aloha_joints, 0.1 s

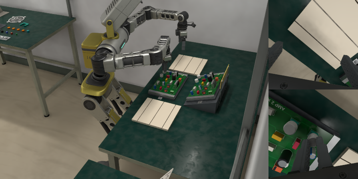R joints 93 -16 -100 78 -85 80 -120, 336 162 853, 0 0 -100, -55 84 0, 14. L joints 86 75 -80 99 90 -96 -137, 416 405 916, 0 0 -100, 31 -95 0, 110. Torso joints 341. Base. Camera 628 -1536 1936, -23 78 -59, 97 25 -5
[1.502, 1.306, -1.393, 1.733, 1.567, -1.684, -2.398, 1.00, 1.627, -0.271, -1.737, 1.365, -1.478, 1.403, -2.098, 0.13, 0.341, 0.000, 0.000, 0.000]

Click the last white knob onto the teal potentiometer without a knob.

[1.502, 1.306, -1.393, 1.733, 1.567, -1.683, -2.398, 1.00, 1.630, -0.269, -1.734, 1.367, -1.478, 1.403, -2.097, 0.27, 0.342, 0.000, 0.000, 0.000]
